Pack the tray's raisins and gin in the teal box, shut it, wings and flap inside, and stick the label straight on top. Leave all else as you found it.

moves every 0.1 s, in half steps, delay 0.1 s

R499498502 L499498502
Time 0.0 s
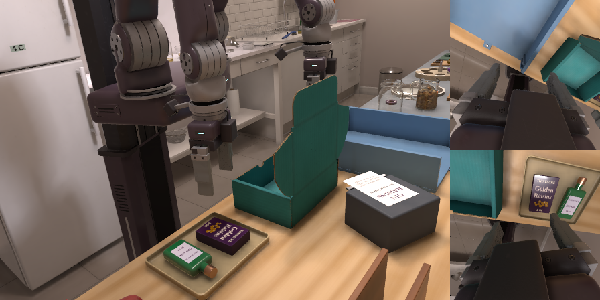C523 R486583405500600500464500407094e475458420 L550572472500600501463500407094e519461504

R499492502 L498494504
R499480502e500482500 L498480504e500482500
R498466504e501468498 L498466504e501468498
R499464502e504464496 L499464502e504464497
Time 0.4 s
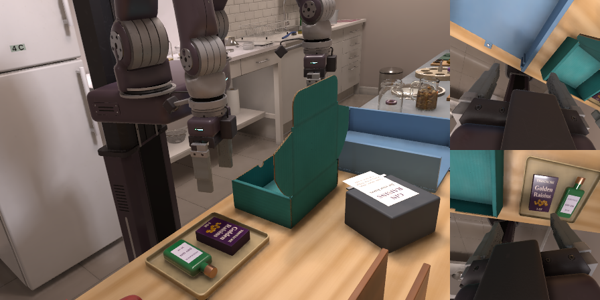C523 R486579405500600500464500407094e475455420 L550568472500600501463500407094e519457504

R499476502e504476497 L499476502e501476498
L499490502
hold
hold
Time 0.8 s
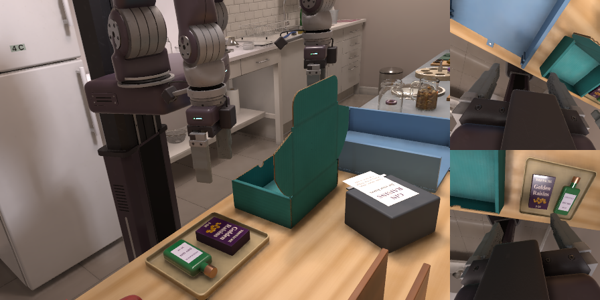C523 R486577405500600500464500407094e475452420 L550565472499600501463501407094e519455504

hold
hold
B498500497
B493499485
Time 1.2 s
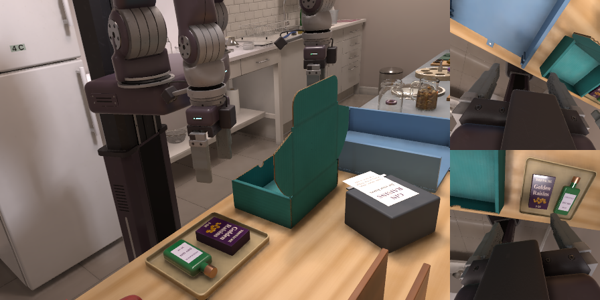C523 R486577405500600500464500407094e475452420 L550565471499600501463500407094e519455504

B485498468
B477498452
B471497440
B468497433
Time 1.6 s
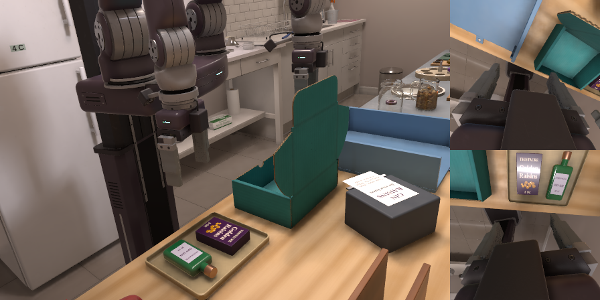C523 R465577404500600500452500412094e456452420 L537565462499600501452500412094e510454498

B467497430
B468498434
B473498443
B480498457
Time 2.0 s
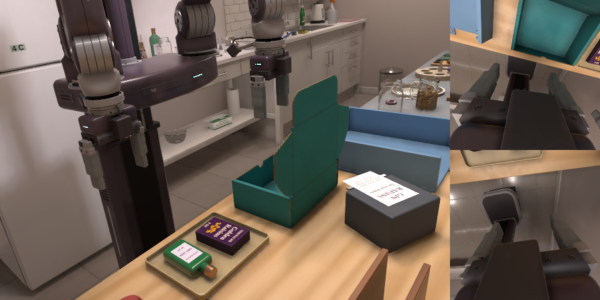C523 R434577408500600500437500422094e428452425 L515565451500600501436501423094e496455491

B488498473
hold
hold
hold
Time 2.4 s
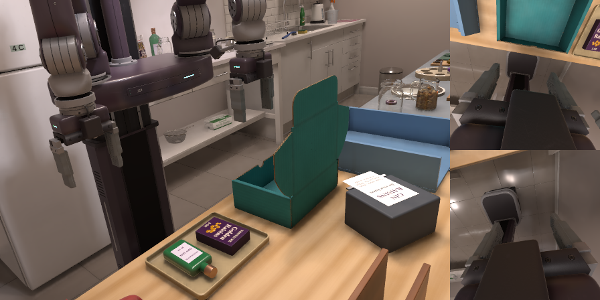C523 R426577409500600500433500426094e421452427 L509565449500600501433501426094e492455490

hold
hold
hold
R539504490500498500481 L520490514495528497460
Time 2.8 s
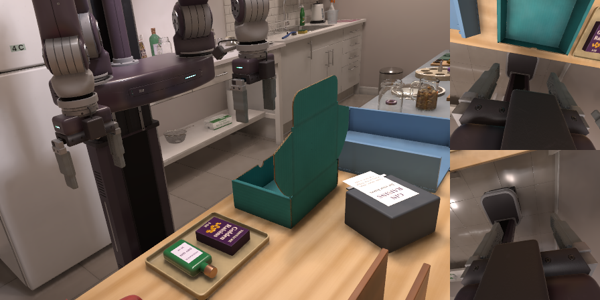C523 R427577409500600500433500426094e421452427 L509565449500600501433500426094e493455490

R584508475500496500500 L545484523492554494460
R607510471500496500500 L558482527490566493460
R606510473500496500500 L557482529490568493469
R604510472498494499500 L553480529490568493500
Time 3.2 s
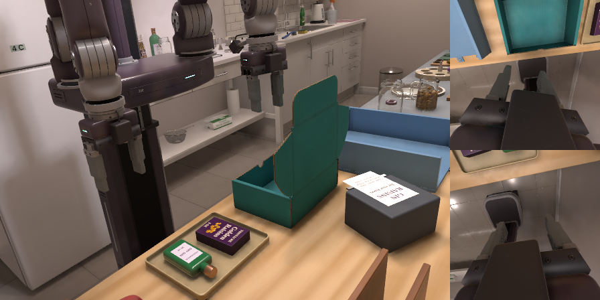C523 R446579404499600500435500424075e434456425 L520562453502600493408500461030e496451496

R602510471499494497500 L551480528490568493500
R602510471499496497500 L555482519490566493500
R602512471501496498500 L563486509493564492500
R600516470501496498500 L574492495493562492500
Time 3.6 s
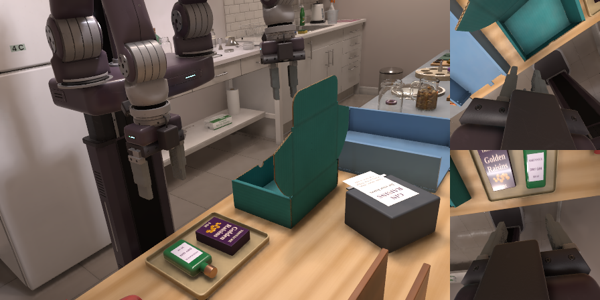C523 R467581398499600500438500422075e446463423 L531559457502599485400503507030e501450502

R595520472499496497500 L583496482492560494500
R589526475 L590498469492556494500
R578528479 L596500461492554494500
R549518487 L598502458490554493500
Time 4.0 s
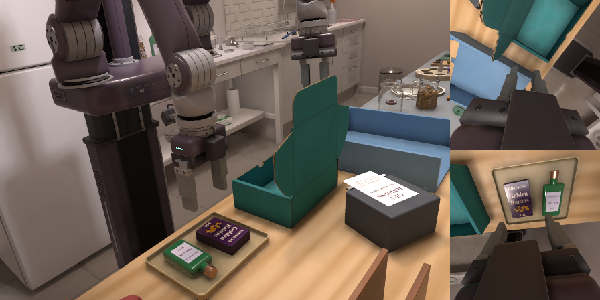C523 R485587392500600500439500421075e456473421 L550559451498598480412507546030e513457500

R518506496 L591504461490552493500
L555502476494534495500
L520498492
R496496503500500500500
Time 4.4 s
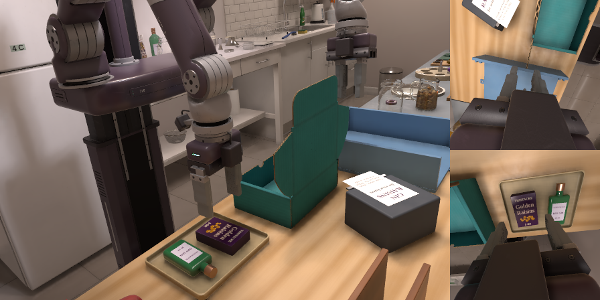C523 R488588392500600500439500421075e457474421 L563560446495597476426512566030e521466498

R497498501
hold
R500504500
R499526502500502500500
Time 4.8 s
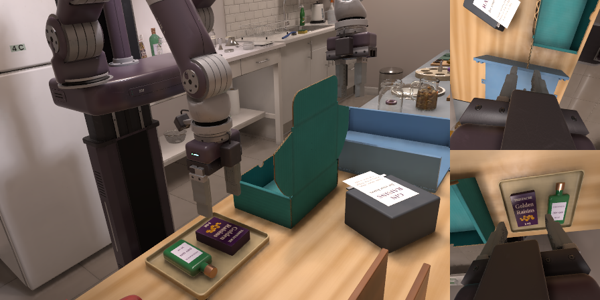C523 R488588392500600500439500421075e457475421 L563559446495597476426512566030e521466498

R497550501500504500500 L497498501
R496562500
R496562498
R497556501
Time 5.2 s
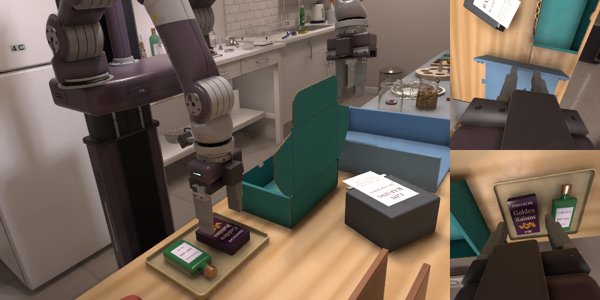C523 R488600391500600500438500422075e460484418 L563559446495597476426513566030e521466498

R498548504
R499532502
R499518502
R499506502
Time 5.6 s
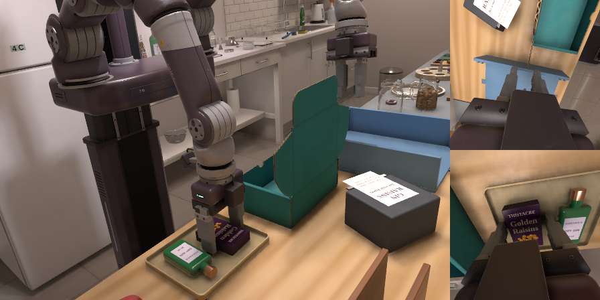C523 R488608391500600500438500422075e462490417 L563559446495597476426513566030e521466498

R499502502
R497500501500502500500
R497498501500502500497
hold
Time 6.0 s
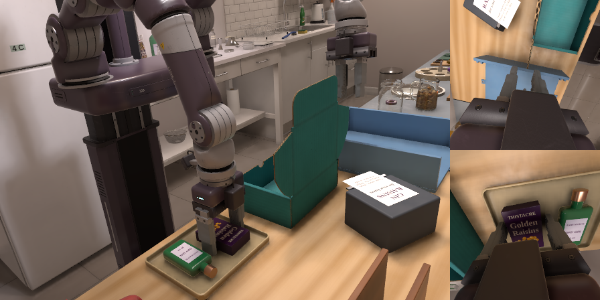C523 R488608391500600500437500422073e462491416 L563559446495597476426513566030e521466498

R499498502500500500497
hold
R499498502500500500497
hold
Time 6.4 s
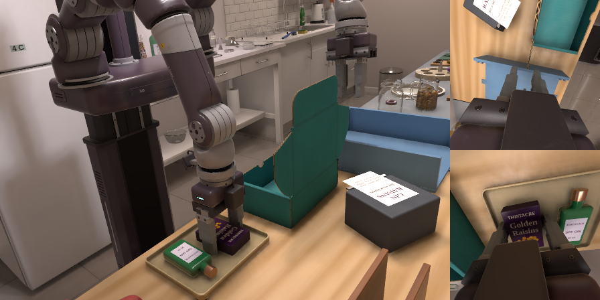C523 R488608392500600500437500422067e462491417 L563559446495597476426512566030e521466498

R499498502500500500497
hold
R497498501500500500497
hold
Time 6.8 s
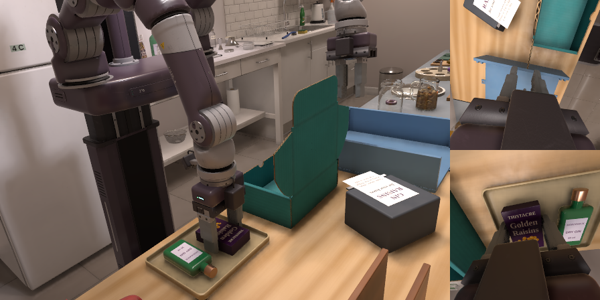C523 R488608392500600500437500422061e462491416 L563559446495597476426513566030e521466498

R499498502498500499497
hold
R499498502500500500497
hold
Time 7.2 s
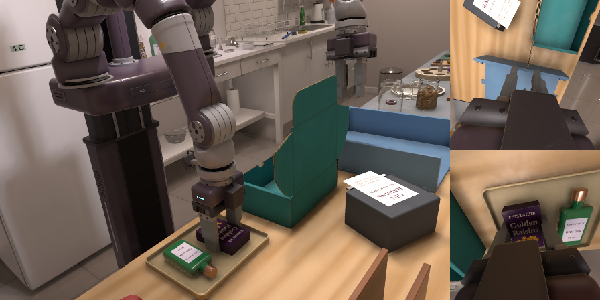C523 R488608392500600500437500422057e462491417 L563559446495597476426513566030e521466498

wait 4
R497498501
hold
hold
hold
R498460504
R498424504
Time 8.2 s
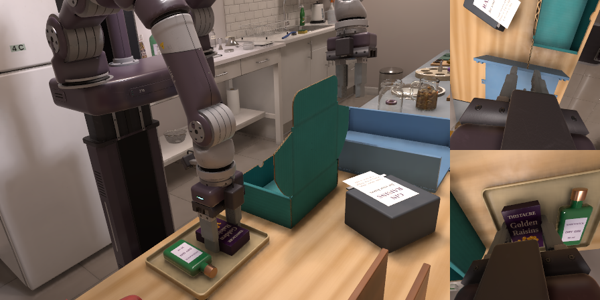C523 R487606392500600500437500422057e461488417 L563559446495597476426512566030e521466498

R503406504
R504412509
R519428521
R534448535
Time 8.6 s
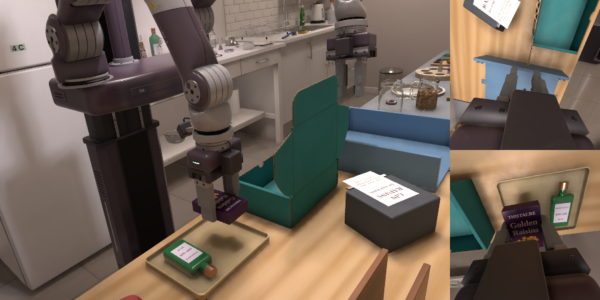C523 R488590393500600500437500422057e458477421 L563559446495597476426512566030e521466498

R552472553
R564488568500502500500
R569496576
R571498576501502498500
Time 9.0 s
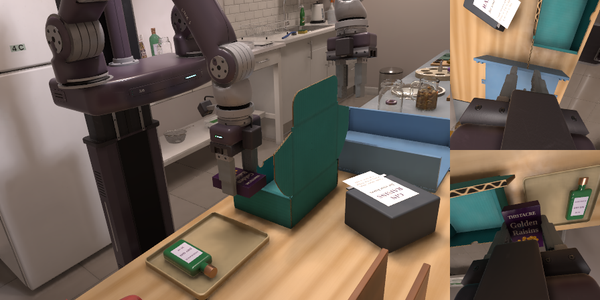C523 R501585407500600499436499423057e465474431 L563559446495597476426512566030e521466498

R571500576501502498500
R574500576
R574500576500502500500
R574500576
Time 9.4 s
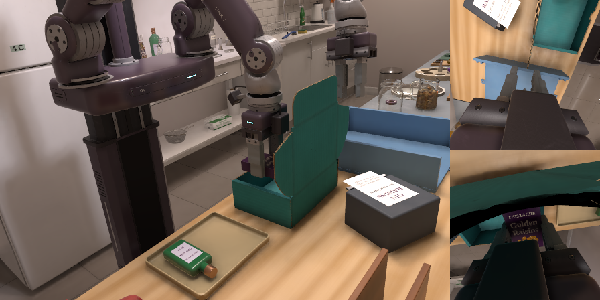C523 R516586422499600499435499424057e473477441 L563559446495597476426513566030e521466498

R571500576501504498500
R565498571
R542498546
R516498517
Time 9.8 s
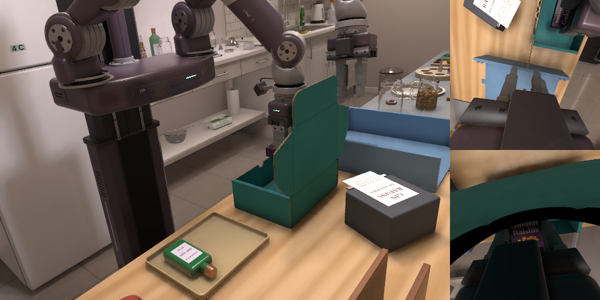C523 R529586436499600499434499425057e479482450 L563559446495597476426513566030e521466498

hold
hold
hold
hold
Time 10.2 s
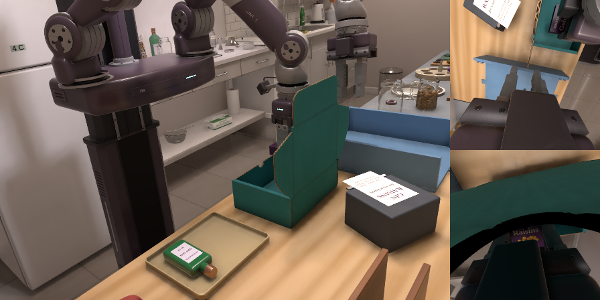C523 R530586436500600500434500425057e479482450 L563559446495597476426512566030e521466498

R506526496
R513554493
R507572495
R502572496
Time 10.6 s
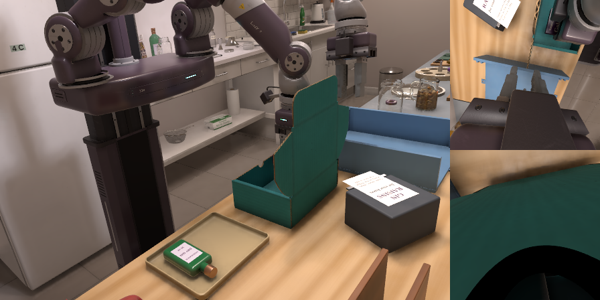C523 R532595435500600500434500425057e482491449 L563559446495597476426513566030e521466498

R497564501501500498500
R497552501
R497532501
R496518500500500500513
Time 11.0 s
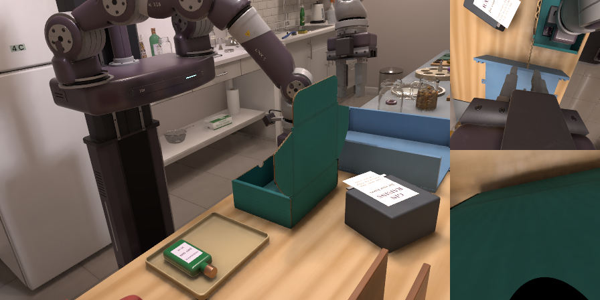C523 R532607435500600501434500425057e484500448 L563559446495597476426513566030e521466498

hold
hold
hold
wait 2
R497456501
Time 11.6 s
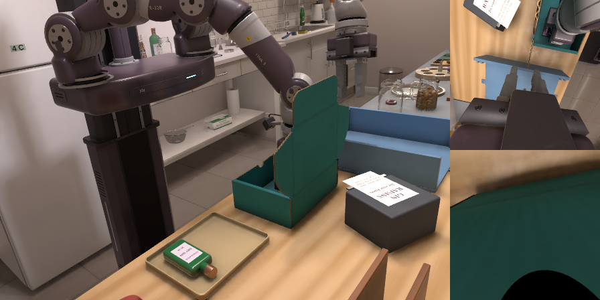C523 R531608435500600501434500425070e484501448 L563559446495597476426513566030e521466498

R497414501
R493396496
R483408489500500500497
R464434468
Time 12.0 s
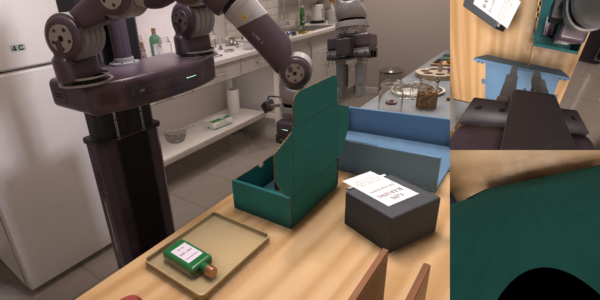C523 R531592435501600500434501425070e480486448 L563559446495597476426512566030e521466498

R441464448
R424486432501502503500
R415496423
R412502422499502502500
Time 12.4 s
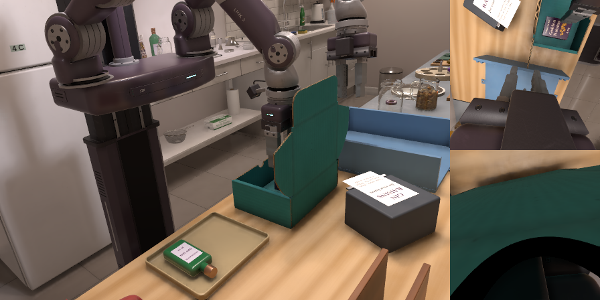C523 R519585423500600501433501425067e472478440 L563559446495597476426512566030e521466498

R411504423
R412502422
R412502422500502500500
R413502420
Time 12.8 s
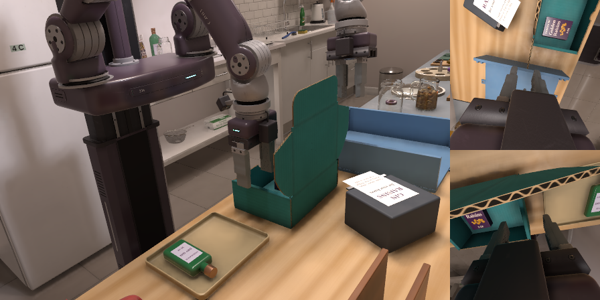C523 R504586409500600500433501426067e466475432 L563559446495597476426513566030e521466498

R412504422
R412504422
R414504423497502501500
R415504421
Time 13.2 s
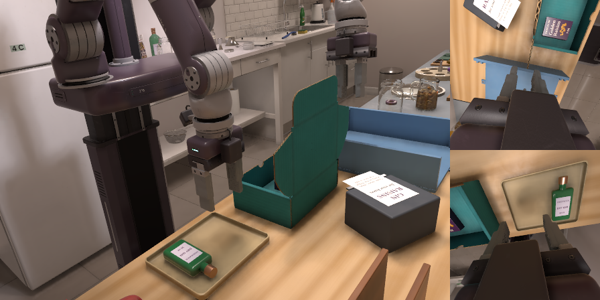C523 R485587390501600501432501426067e453474419 L563559446495597476426513566030e521466498

R418502427
R448500453
R478500482499502502500
hold
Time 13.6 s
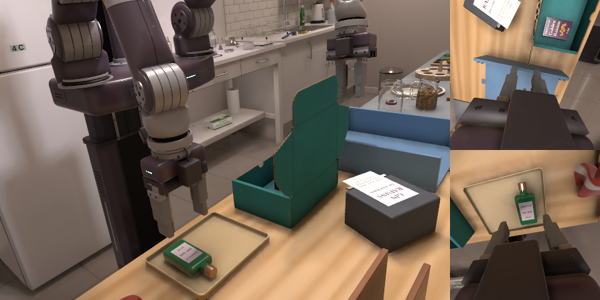C523 R472588377501600500432501427067e447475413 L563559446495597476426513566030e521466498

hold
hold
hold
R501524503
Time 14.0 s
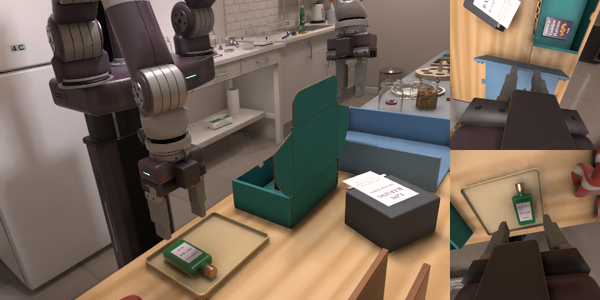C523 R472588377500600500431500427067e447475413 L563559446495597476426512566030e521466498

R503550504500498500500
R501564503
R501560503
R498556504
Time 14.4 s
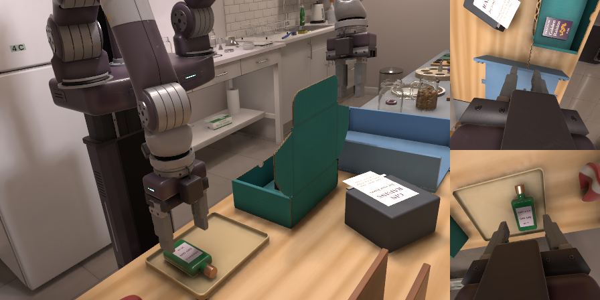C523 R472598377500600500432500427067e449484410 L563559446495597476426513566030e521466498

R498546504
R499532502
R499518502
hold
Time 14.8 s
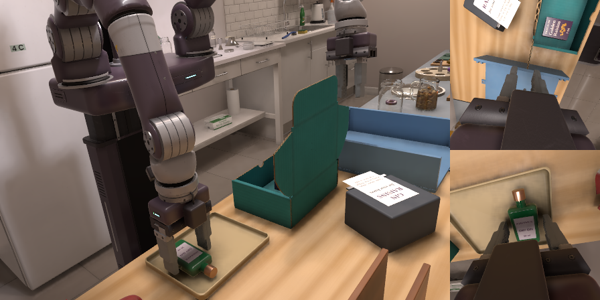C523 R472607378500600500432500427067e451491408 L563559446495597476426513566030e521466498

R499500502
hold
R499498502498500499497
hold
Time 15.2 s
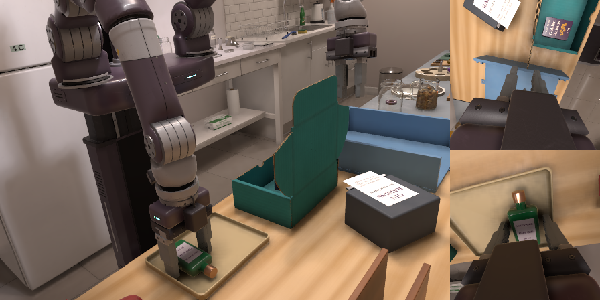C523 R472608378500600500432500427066e451491408 L563559446495597476426513566030e521466498

R499498502500500500497
hold
R499498502500500500497
hold
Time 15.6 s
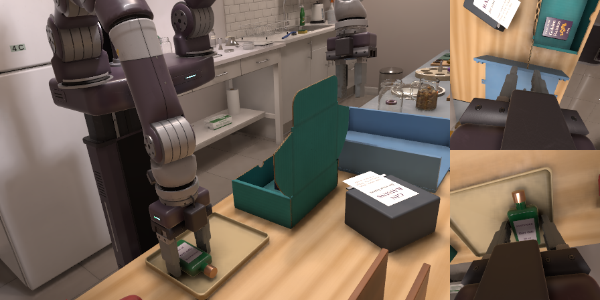C523 R472608378500600500432500427058e451491408 L563559446495597476426513566030e521466498

R499498502500500500497
hold
R499498502500500500497
hold
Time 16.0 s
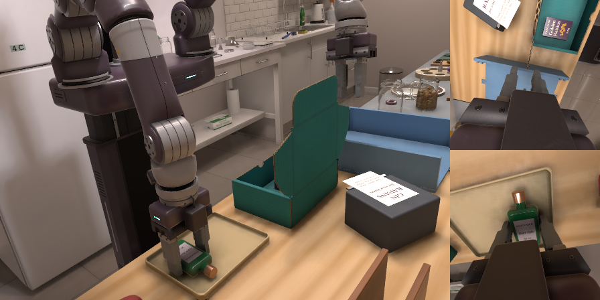C523 R472608378500600500432500427052e451491408 L563559446495597476426513566030e521466498

R499498502500500500497
hold
R499498502500500500497
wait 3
R499460502
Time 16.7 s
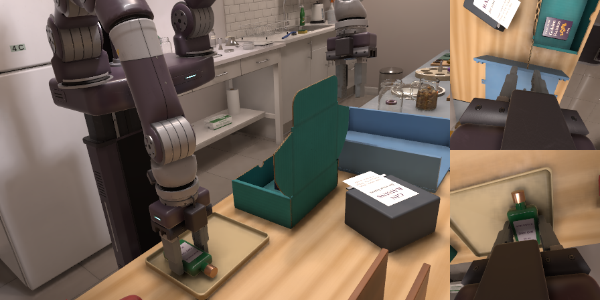C523 R472608378500600500432500427050e451491408 L563559446495597476426513566030e521466498

R498422504
R502404505
R505410512
R521428524
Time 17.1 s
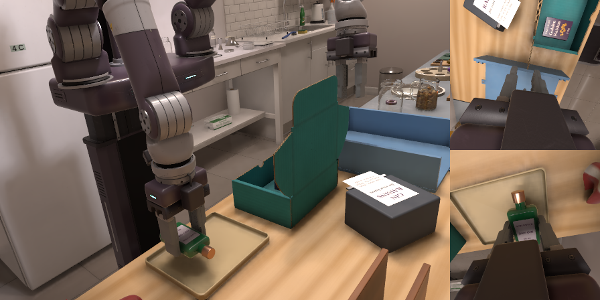C523 R472594378500600500432500427050e448478413 L563559446495597476426512566030e521466498

R538450540
R557474556
R568490568500498500500
R574498576
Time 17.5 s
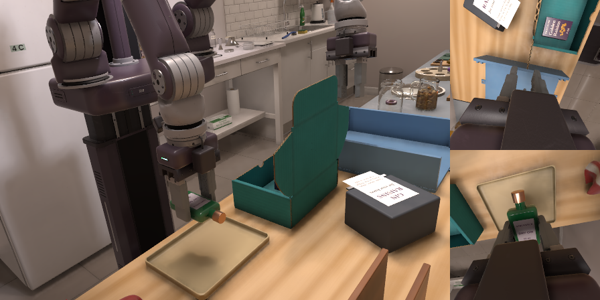C523 R480585385500600500432500427050e451473418 L563559446495597476426512566030e521466498

R576498576
R576498576500498500500
R576500576
R576500576
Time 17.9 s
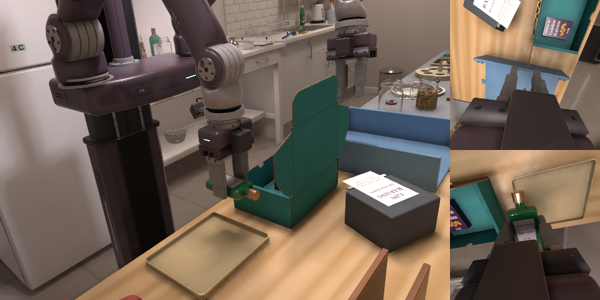C523 R497585403500600499433499426050e463474430 L563559446495597476426513566030e521466498

R576500576501498498500
R576500575
R572498570
R545498548
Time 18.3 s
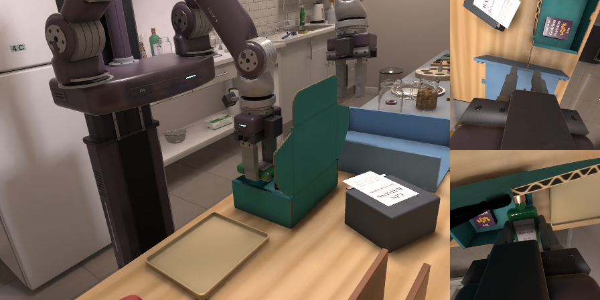C523 R513586418500600499434499425050e471477440 L563559446495597476426513566030e521466498

hold
hold
R496498498
R498498499
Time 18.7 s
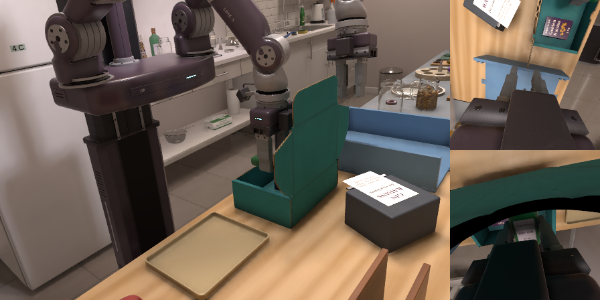C523 R517586423500600499434500425050e472478442 L563559446495597476426513566030e521466498

hold
R500514500500498500500
R498544499
R498568499502498501500
